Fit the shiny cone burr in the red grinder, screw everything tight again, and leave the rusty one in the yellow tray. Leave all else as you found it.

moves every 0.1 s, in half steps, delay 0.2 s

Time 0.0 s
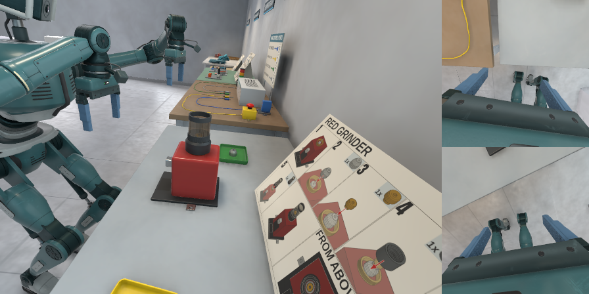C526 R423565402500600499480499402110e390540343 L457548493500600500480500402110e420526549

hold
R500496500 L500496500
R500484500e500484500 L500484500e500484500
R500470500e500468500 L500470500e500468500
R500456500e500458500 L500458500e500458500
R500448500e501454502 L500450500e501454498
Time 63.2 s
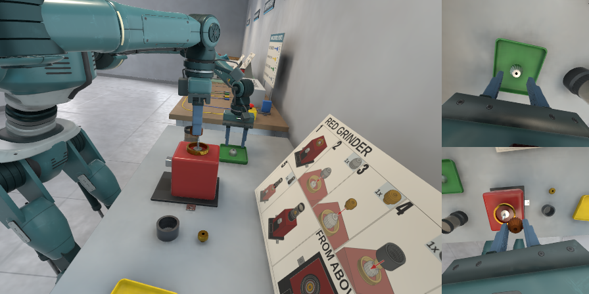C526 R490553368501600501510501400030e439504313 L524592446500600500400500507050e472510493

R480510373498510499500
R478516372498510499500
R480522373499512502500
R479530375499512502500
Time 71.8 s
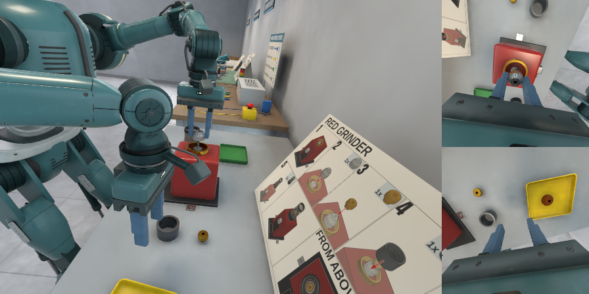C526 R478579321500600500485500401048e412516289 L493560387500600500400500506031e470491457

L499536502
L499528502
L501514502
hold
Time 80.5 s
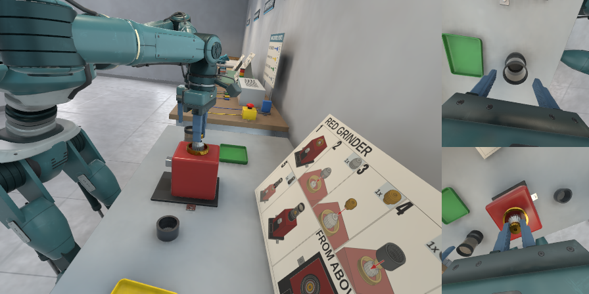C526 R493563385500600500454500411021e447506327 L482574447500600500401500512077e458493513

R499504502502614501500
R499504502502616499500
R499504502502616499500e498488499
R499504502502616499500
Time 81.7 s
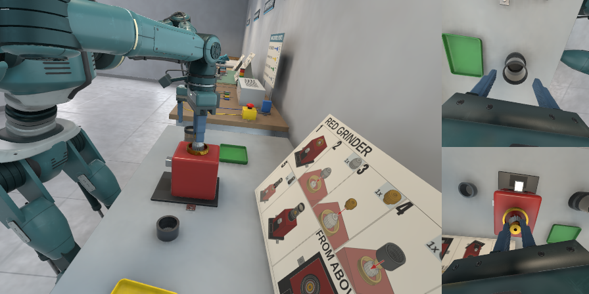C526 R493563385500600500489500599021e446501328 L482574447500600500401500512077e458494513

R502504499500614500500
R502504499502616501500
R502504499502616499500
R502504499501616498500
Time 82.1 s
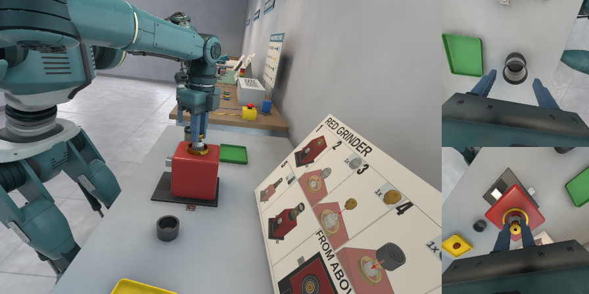C526 R493563386500600500576500565021e446499328 L482574447500600500401500512077e458494513

R502504499500614500500
R501504498502612501500
R501504498501594498500
R501504498500570500514e497486503
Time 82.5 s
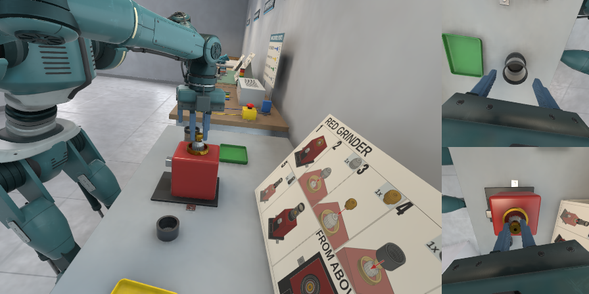C526 R493563386500600500600500498021e446496329 L482574447500600500401500512077e458494513

R501504498500540500500
hold
hold
hold
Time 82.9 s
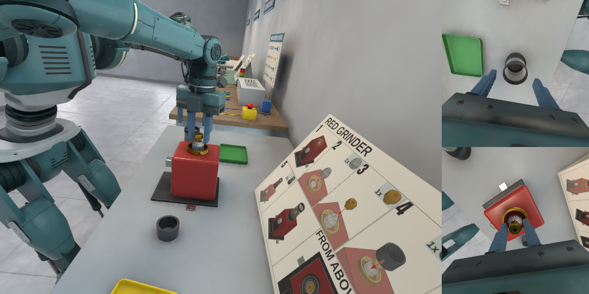C526 R493563385500600500594500466035e446495330 L482574447500600500401500512077e458494513

hold
R500498500500450500500
R500496500500400500500
R500498500500382500500
R500500500500382500500
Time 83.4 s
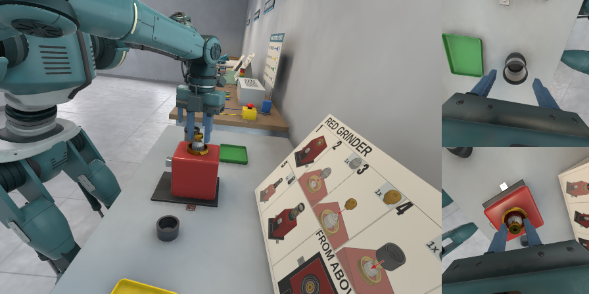C526 R493563385500600500600500501035e446496329 L482574447500600500401500512077e458493513

R500500500498380499500
R500500500498380499500
R500500500500380500500
R501500498500380500500
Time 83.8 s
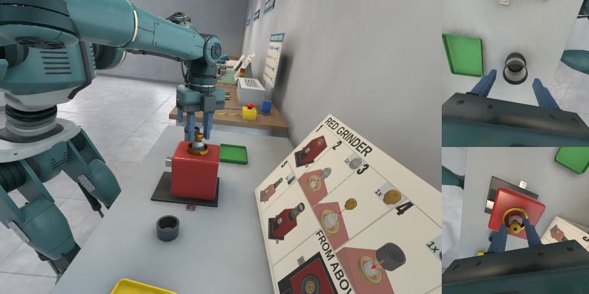C526 R493563386500600500562500579035e446499328 L482574447500600500401500512077e458494513

R500500500498380499500e501508498
R499500502498380499500
R499500502500378500500
R500502500500380500500
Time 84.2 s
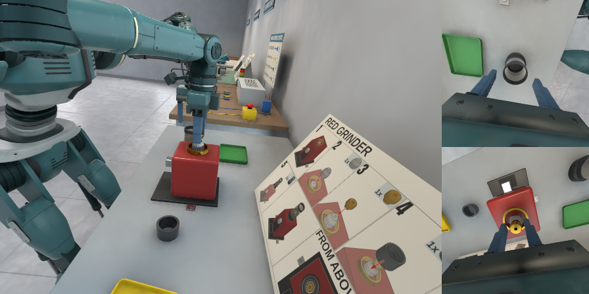C526 R493563385500600500488500599035e447502328 L482574447500600500401500512077e458493513

R501500498500380500500
R500500500498380499500e500502500
R500500500498382499500
R499500502500380500500
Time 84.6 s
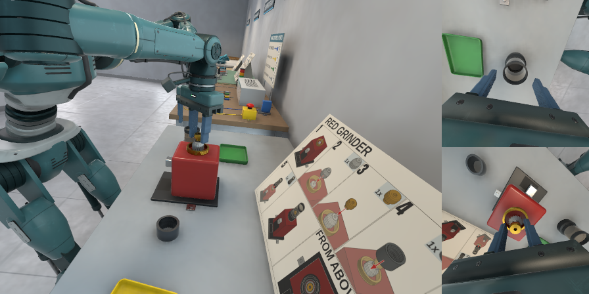C526 R493563385500600500415500552035e447504327 L482574447500600500401500512077e458494513

R500500500500380500500
R500500500500380500500
R500500500498380499500
R500500500498380499500
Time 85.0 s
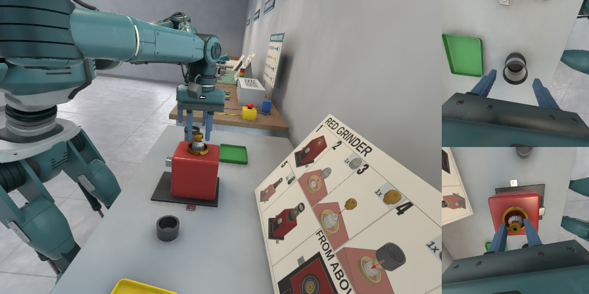C526 R493563385500600500406500466035e447506327 L482574447500600500401500512077e458494513

R500500500500380500500
R500502500500388500465
R500500500500430500500
R500500500
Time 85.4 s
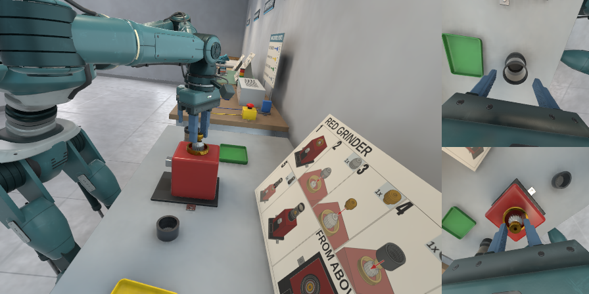C526 R493563385500600500477500403029e447508327 L482574447500600500401500512077e458494513

R500500500500496500500
R500500500500508500500
R500500500500548500500e499488502
R500500500500590500500
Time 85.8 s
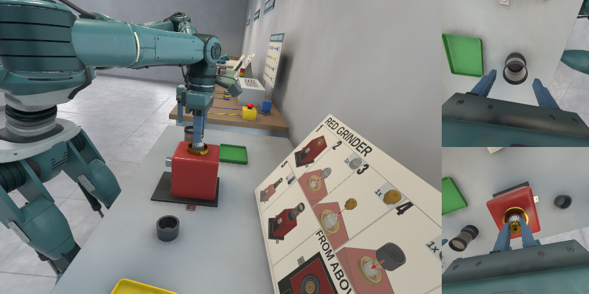C526 R493563385500600500487500401021e447508327 L482574447500600500401500512077e458494513

R500500500500610500500
R500500500502614501500
R500500500502616501500
R500500500502616501500
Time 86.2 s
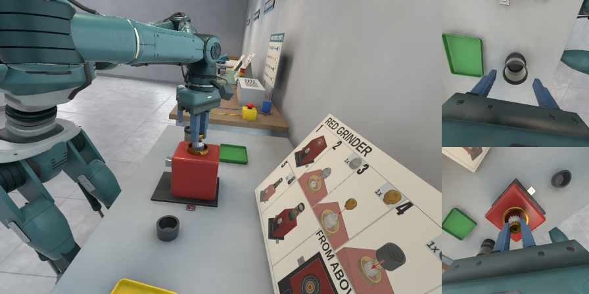C526 R493563385500600500429500430021e447506327 L482574447500600500401500512077e458494513

R500500500502614501500
R500500500500614500500
R500500500500612500500
R500500500500614500500e498484501
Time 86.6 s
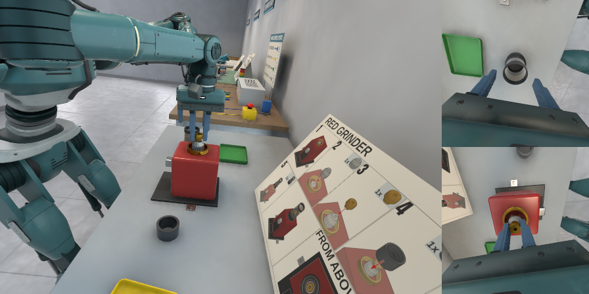C526 R493563385500600500400500508021e447505327 L482574447500600500401500512077e458494513

R500500500502614501500
R500500500502616501500
R500500500500614500500
R500500500500614500500
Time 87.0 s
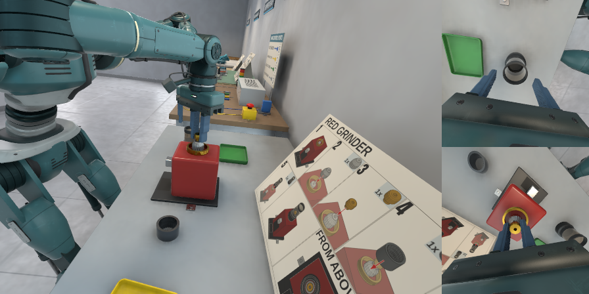C526 R493563385500600500440500580021e447502327 L482574447500600500401500512077e458494513

R500500500502614501500
R500500500502614501500
R500500500502616501500
R500500500502616501500
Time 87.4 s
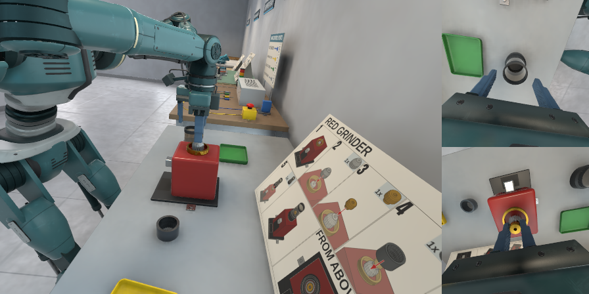C526 R493563385500600500531500595021e446501328 L482574447500600500401500512077e458494513

R500500500502614501500e497482503
R500500500502614499500
R500500500501614498500
R500500500500610500500
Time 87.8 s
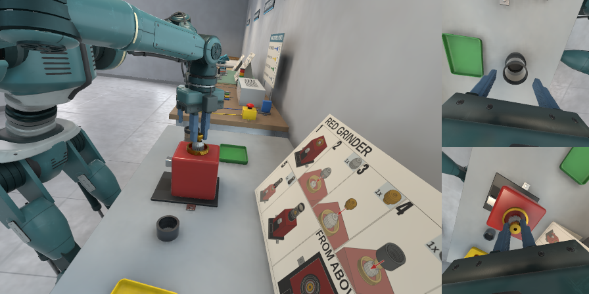C526 R493563385500600500588500548021e446497329 L482574447500600500401500512077e458494513

R500500500502592501500
R502500501502568499515
R502500501500538500513
hold
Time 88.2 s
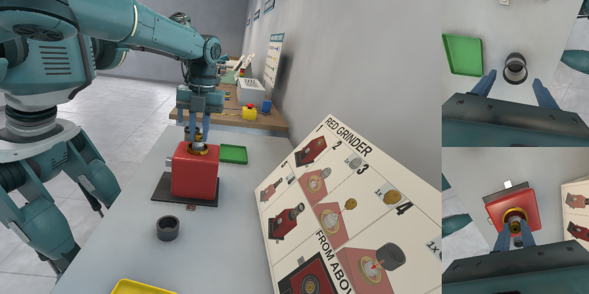C526 R493563385500600500596500471026e446495329 L482574447500600500401500512077e458494513

R500500500500502500500
hold
hold
hold
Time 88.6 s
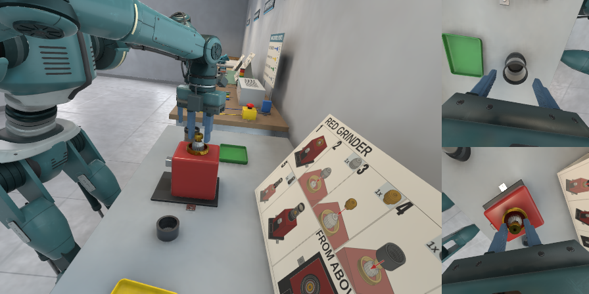C526 R493563386500600500594500465034e446495330 L482574447500600500401500512077e458494513

R500500500500450500500
R500500500500400500500
R500500500498382499500
R500500500498380499500
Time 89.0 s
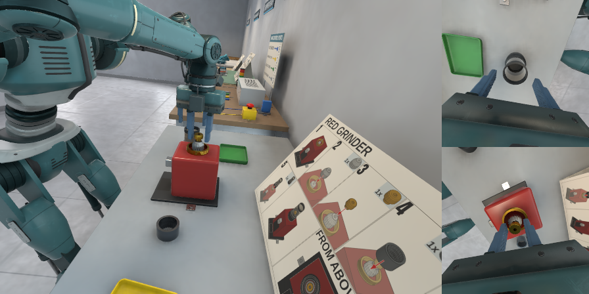C526 R493563386500600500600500501034e446496329 L482574447500600500401500512077e458494513

R498500499498380499500
R500500500500382500500
R500500500500382500500
R500500500498380499500e501506498
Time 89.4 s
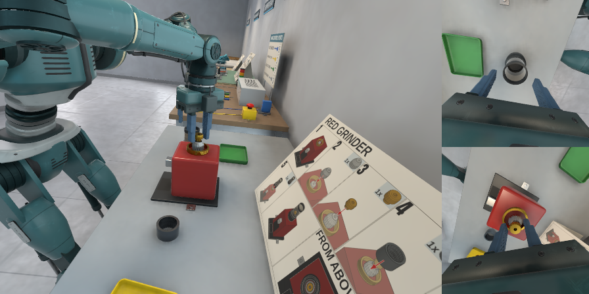C526 R493563385500600500553500585034e446500328 L482574447500600500401500512077e458494513

R500500500498380499500
R500500500498380499500
R500502500500380500500
R500500500500380500500
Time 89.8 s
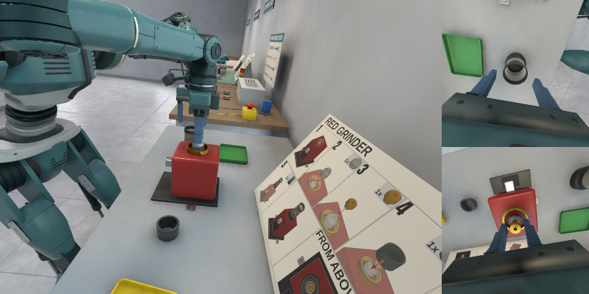C526 R493563385500600500477500597034e447502328 L482574447500600500401500512077e458494513

R500500500500380500500
R500500500498380499500
R500500500498380499500
R500500500500382500500e500500500
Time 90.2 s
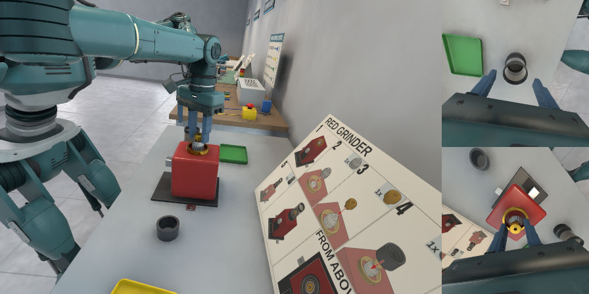C526 R493563385500600500409500542034e447505327 L482574447500600500401500512077e458494513

R500500500500380500500
R500500500498380499500
R500500500498380499500
R500500500500380500500
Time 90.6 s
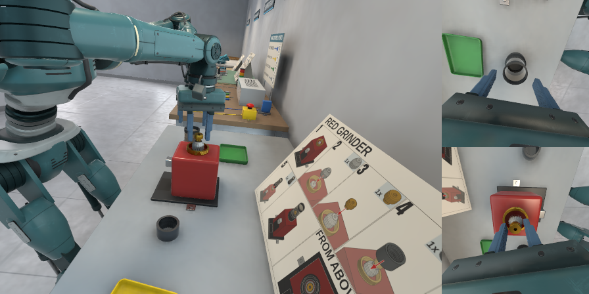C526 R493563385500600500410500456034e447505327 L482574447500600500401500512077e458494513

R500500500500380500500
R500500500498380499500
R500500500498382499500
R500500500500388500466
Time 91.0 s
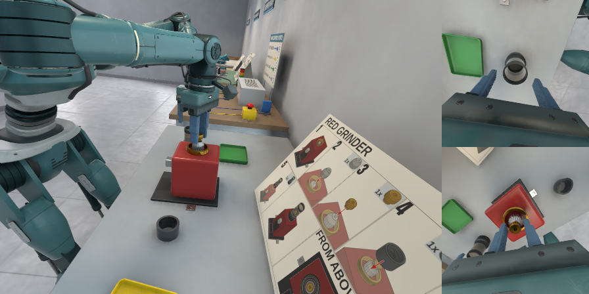C526 R493563385500600500490500401034e447507327 L482574447500600500401500512077e458494513

R500500500500430500500
R500500500498476499500
hold
R500500500500500500500
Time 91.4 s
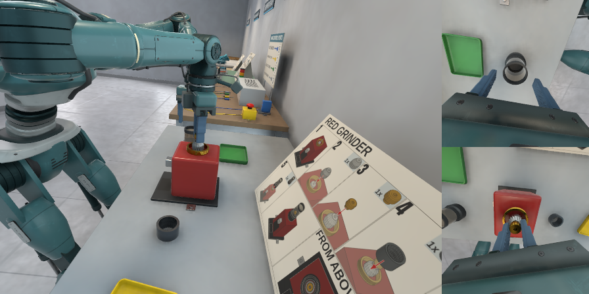C526 R493563385500600500532500405021e447508327 L482574447500600500401500512077e458494513

hold
R500500500500508500500
R500500500500548500500
R500500500500590500500e498490499
R500500500502610501500
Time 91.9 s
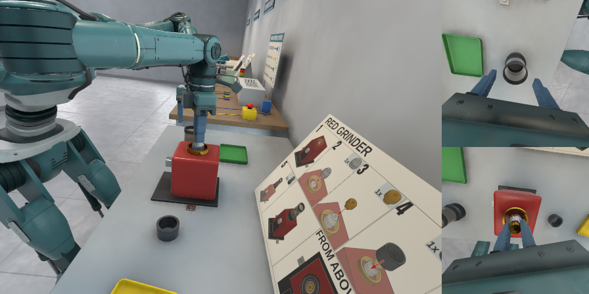C526 R493563385500600500525500403021e447508327 L482574447500600500401500512077e458494513

R500500500502614501500
R500500500502616501500
R500500500502616501500
R500500500502616501500
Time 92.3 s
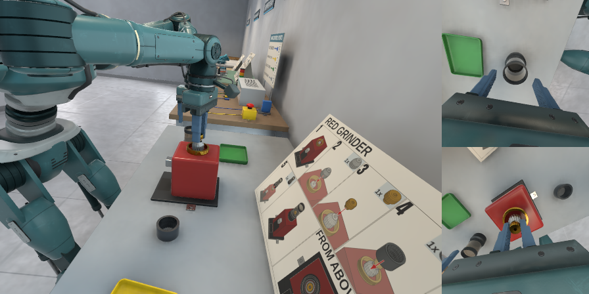C526 R493563385500600500438500421021e447507327 L482574447500600500401500512077e458494513

R500500500502614499500e498486499
R500500500502614499500
R500500500500614500500
R500500500500614500500
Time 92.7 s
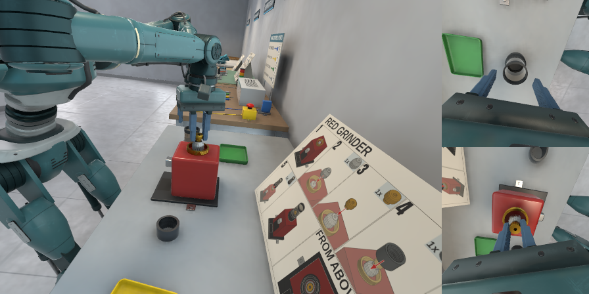C526 R493563385500600500400500496021e447505327 L482574447500600500401500512077e458494513

R500500500501614498500
R500500500502616499500
R500500500502616501500
R500500500500614500500
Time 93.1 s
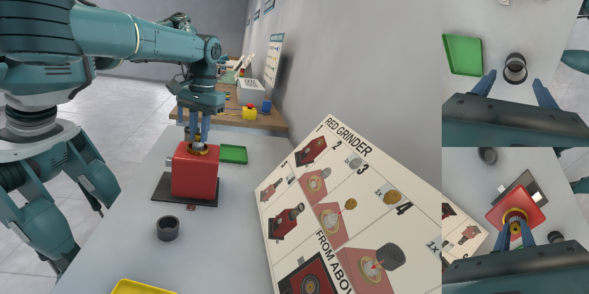C526 R493563385500600500431500573021e447503327 L482574447500600500401500512077e458494513

R502500501500614500500
R502500501502616501500e499484504
R502500501502614501500
R500500500500614500500
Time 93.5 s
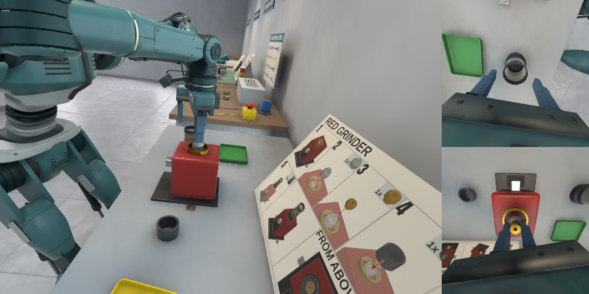C526 R493563385500600500510500599021e446501328 L482574447500600500401500512077e458494513

R501500498502614501500
R501500498502616501500
R502500499500616500500
R502500499501616498500
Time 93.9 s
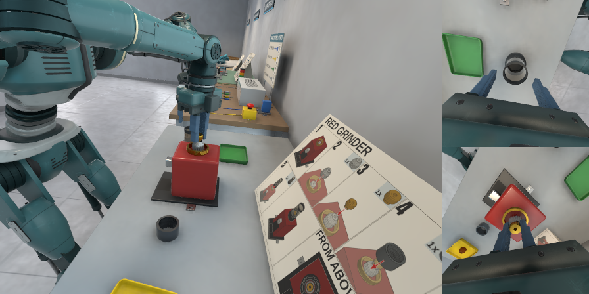C526 R493563386500600500582500557021e446499328 L482574447500600500401500512077e458494513

R502500499501612498500
R501500498500592500500
R501500498501568498514
R501500498501538498513
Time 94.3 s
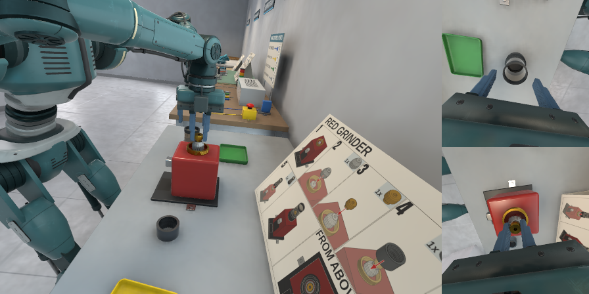C526 R493563386500600500598500482021e446496329 L482574447500600500401500512077e458494513

hold
hold
hold
hold
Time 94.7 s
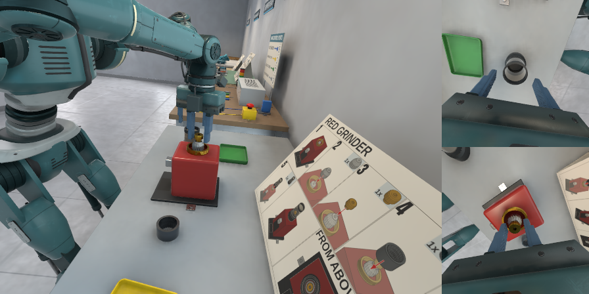C526 R493563385501600500594499466034e446496329 L482574447500600500401500512077e458494513

R500500500500450500500
R500500500499400502500
R500502500499382502500e502510499
R501500502498380499500
R499500502498380499500
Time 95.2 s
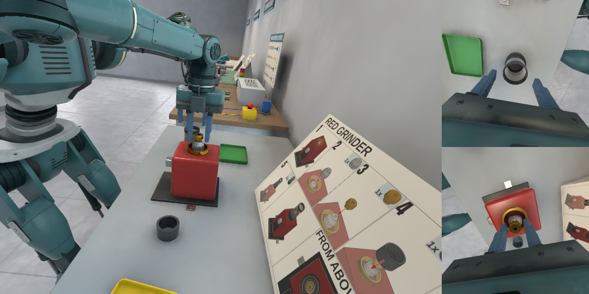C526 R493563385500600500599500512034e446497329 L482574447500600500401500512077e458493513

R500500500500380500500
R501500498500380500500
R500502500498380499500
R499500502498380499500
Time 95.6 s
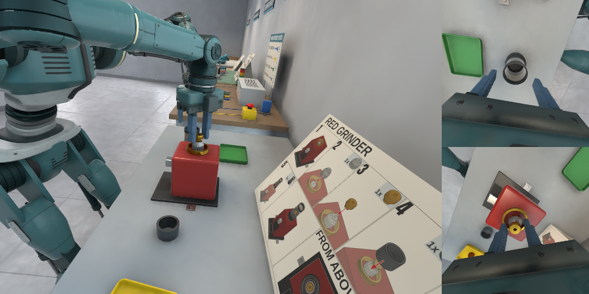C526 R493563385500600500543500591034e446500328 L482574447500600500401500512077e458493513

R500500500500380500500
R500500500500382500500
R500500500500380500500
R500500500500380500500e500502500
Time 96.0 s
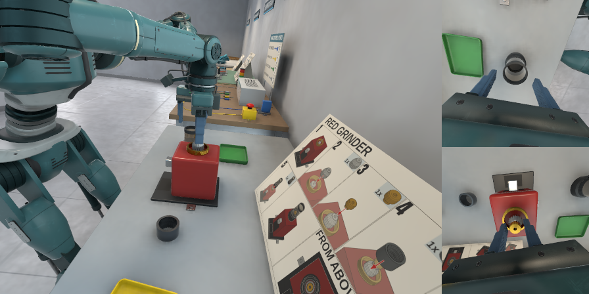C526 R493563385500600500466500594034e447503327 L482574447500600500401500512077e458493513

R500500500498380499500
R500500500498380499500
R500500500500380500500
R500500500500382500500
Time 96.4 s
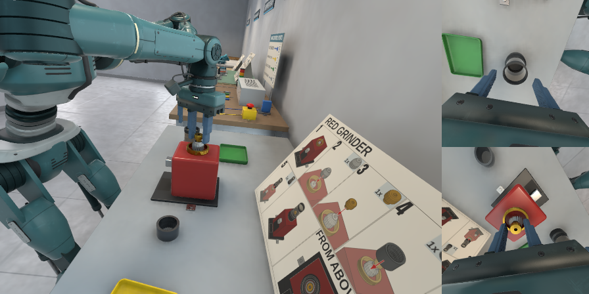C526 R493563385500600500405500532034e447504327 L482574447500600500401500512077e458494513

R500500500500380500500
R500500500498380499500
R500500500498380499500
R500500500500380500500
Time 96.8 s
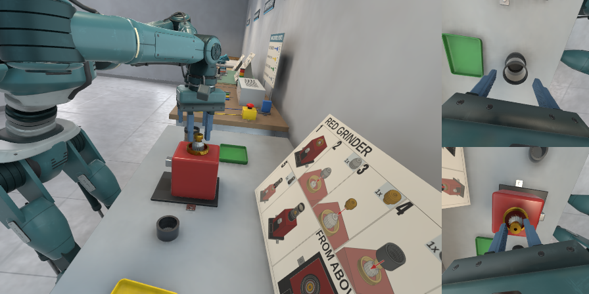C526 R493563385500600500416500446034e447507327 L482574447500600500401500512077e458494513

R500500500500388500466
R500500500500430500500
R500500500500474500500
hold
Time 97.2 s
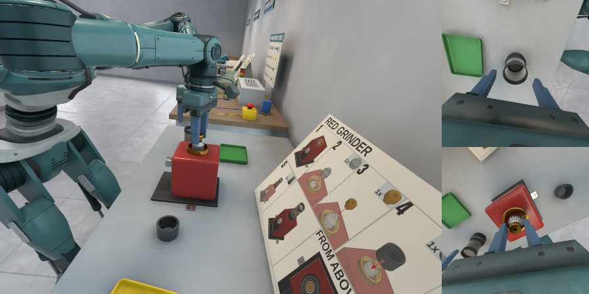C526 R493563385500600500486500401025e447508327 L482574447500600500401500512077e458494513

hold
hold
R500500500500508500500
R500500500500548500500e498490499
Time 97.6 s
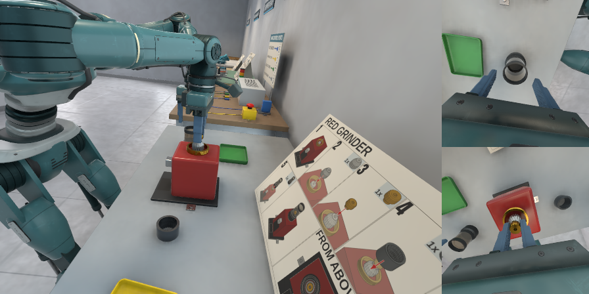C526 R493563385500600500488500401022e447508327 L482574447500600500401500512077e458494513

R500500500500592500500
R500500500500610500500
R500500500500614500500
R500500500502614501500
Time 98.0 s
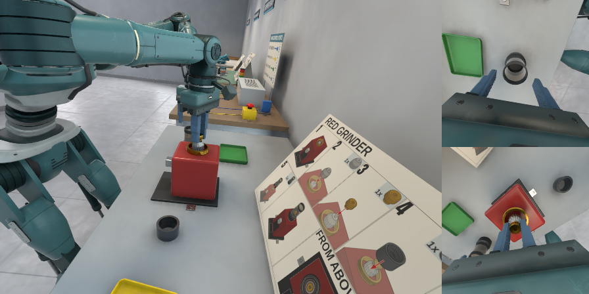C526 R493563385500600500437500423022e447507327 L482574447500600500401500512077e458494513

R500500500502614501500
R500500500502614501500
R500500500502614501500e498488499
R500500500502616501500
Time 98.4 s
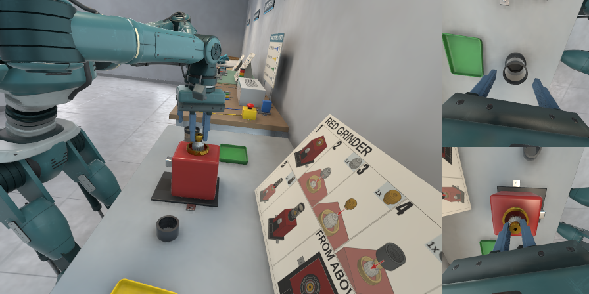C526 R493563385500600500400500497022e447506327 L482574447500600500401500512077e458494513

R500500500500614500500
R500500500500614500500
R500500500502614501500
R502500501502614499500
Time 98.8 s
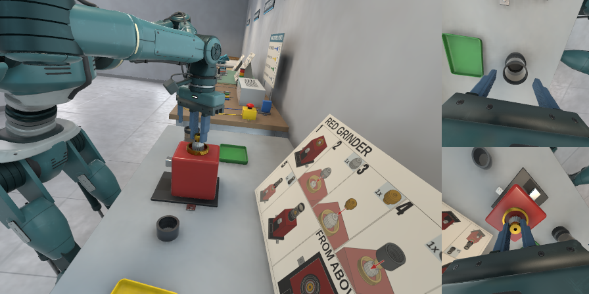C526 R493563385500600500432500574022e447503327 L482574447500600500401500512077e458494513

R502500501502614501500
R502500501502614501500
R502500501500614500500e496482501
R500500500502614501500
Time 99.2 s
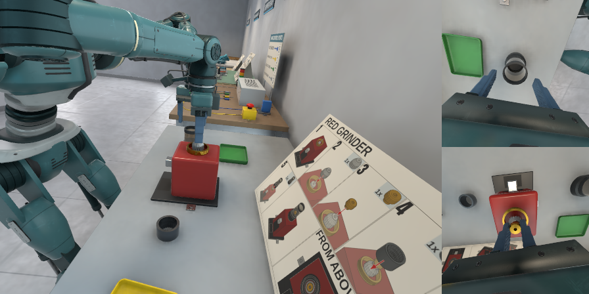C526 R493563385500600500511500599022e447502328 L482574447500600500401500512077e458494513

R500500500502614499500
R502500499502614499500
R502500499502614501500
R502500499502616501500
